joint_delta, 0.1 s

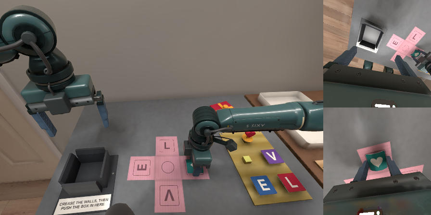R joints 73 54 -95 123 -108 81 -5, 350 -195 817, -1 -1 -100, -97 24 1, 51. L joints 102 35 -85 109 -77 98 -105, 402 110 1034, 0 0 -100, 0 -100 0, 110. Torso joints 366. Base. Camera 112 -20 1304, 74 -18 -65, -24 -97 0

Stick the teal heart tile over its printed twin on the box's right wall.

R498504501500499494497511 B500500500
